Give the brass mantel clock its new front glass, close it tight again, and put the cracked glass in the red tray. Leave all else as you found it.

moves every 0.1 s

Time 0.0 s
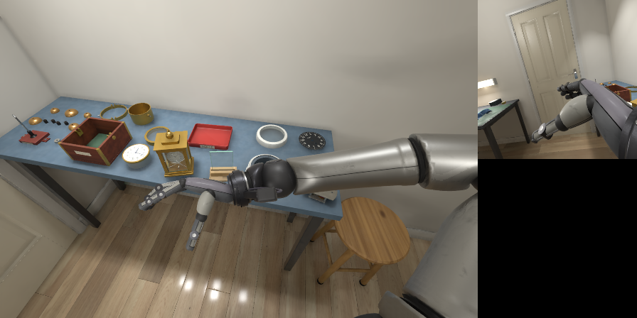C548 R472579287438531428422470554081t513490603i518589604m503590605r489590602e582546288

R499500499
R499497500
R499491500e500491500
R499481500e500482500
R498473499e500474499
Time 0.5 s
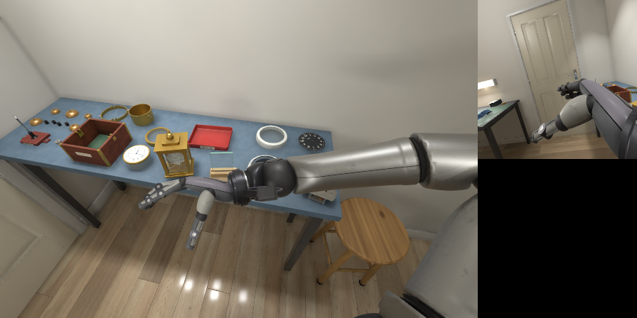C548 R472579287438531428422470554081t513490603i518589604m503590605r489590602e582546288

R499471499e500473498
R499472499e501474498
R499474499e501475499
R499475499e500476500
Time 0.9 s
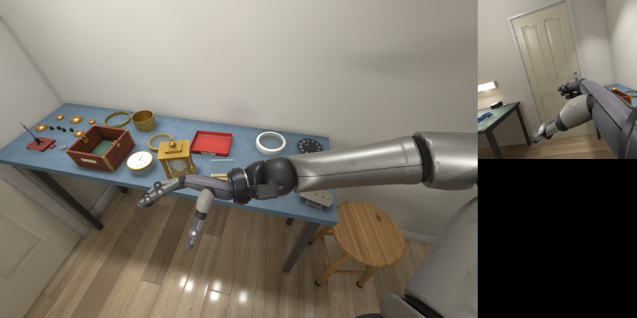C548 R472577287438531428422470554081t513490603i518589604m503590605r489590602e582544288

R499476500e500476501
R499481500e499478503
R499488500e499486503
hold
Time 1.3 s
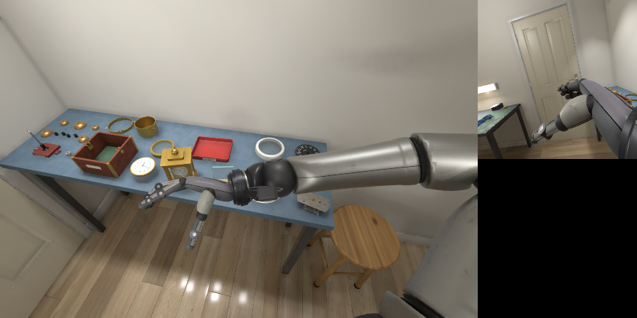C548 R472579287438531428422470554081t513490603i518589604m503590605r489590602e582546288

hold
hold
R498499499
B504504495
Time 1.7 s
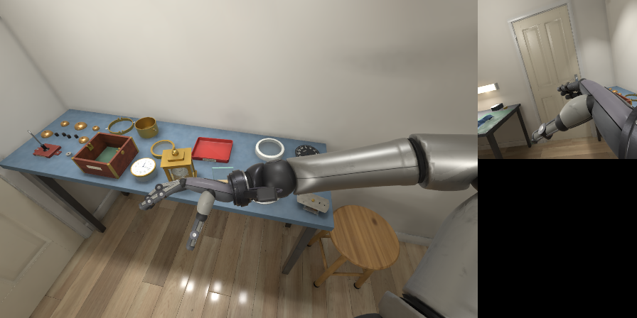C548 R472579287438531428422470554081t513490603i518589604m503590605r489590602e582546288

B511512487
B520521477
R495501502 B528529467
B535536460
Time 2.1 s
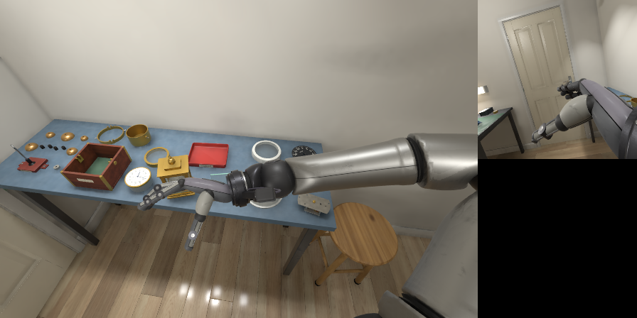C548 R471579287438531428422470554081t513490603i518589604m503590605r489590602e582546289

B539541454
B542544450
B544545449
B544544449
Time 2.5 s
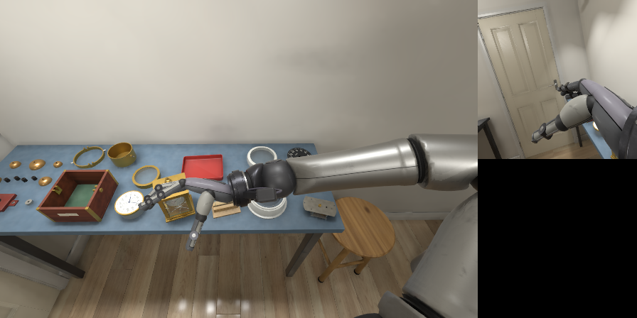C548 R472579287438531428422470554081t513490603i518589604m503590605r489590602e584546289

B542542452
B537538457
B531532463
B524525471
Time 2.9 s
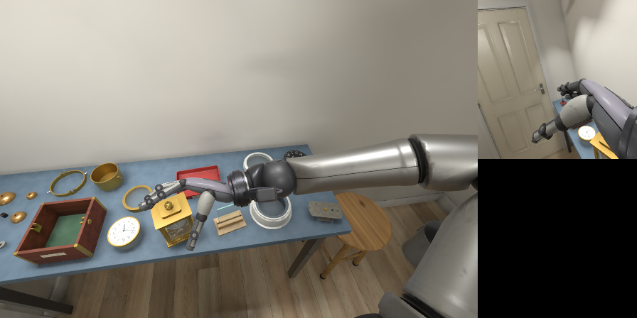C548 R472579287438531428422470554081t513490603i518589604m503590605r489590602e584546288

B516517480
B508508491
hold
hold
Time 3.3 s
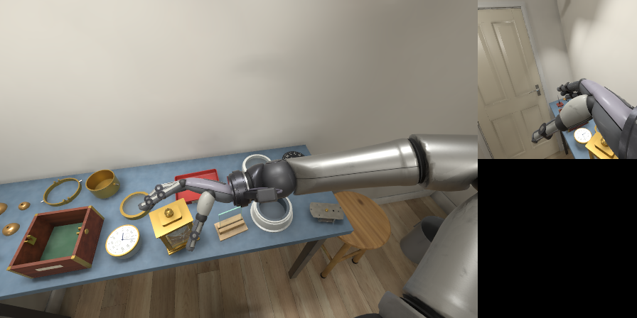C548 R472579287438531428422470554081t513490603i518589604m503590605r489590602e582546288

hold
hold
hold
hold
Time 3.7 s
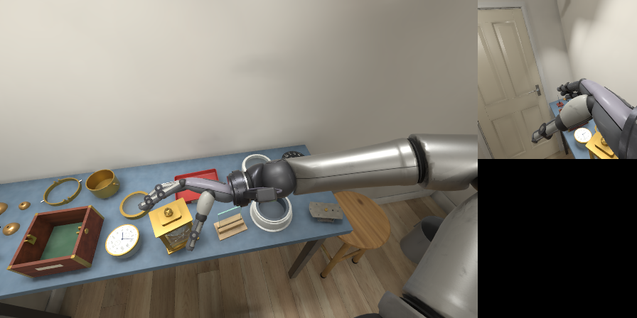C548 R472579287438531428422470554081t513490603i518589604m503590605r489590602e582546288

hold
hold
hold
Ri501500500r500489501
Rm501500500r500467495
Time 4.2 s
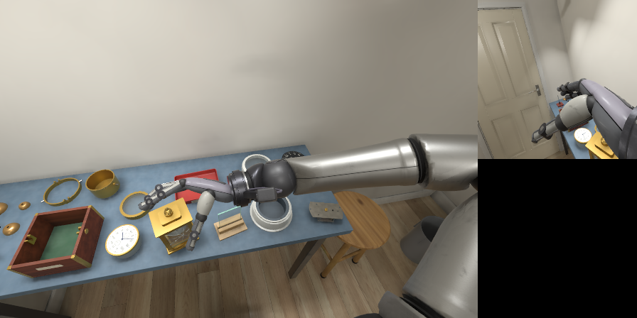C548 R472579287438531428422470554081t513490603i518589604m503590605r489587603e582546288

Ri502500500m502500500r501449473
Rr502458459
Rr502480461
hold
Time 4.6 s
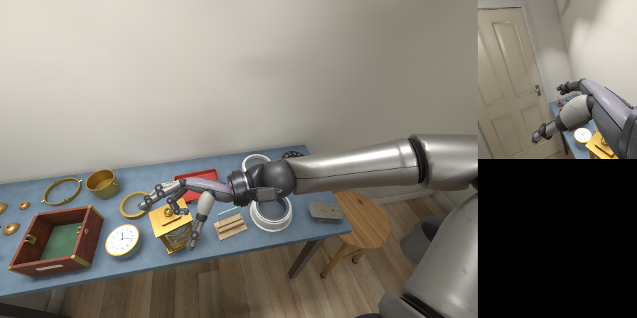C548 R472579287438531428422470554081t513490603i520589604m505590605r491533564e582546288

Rr500500492
Rt500501501i500497501m500498500
R497501502502499498500t500510501i500487501m500490500
R494504505506499496500t500513501i500486501m500488500
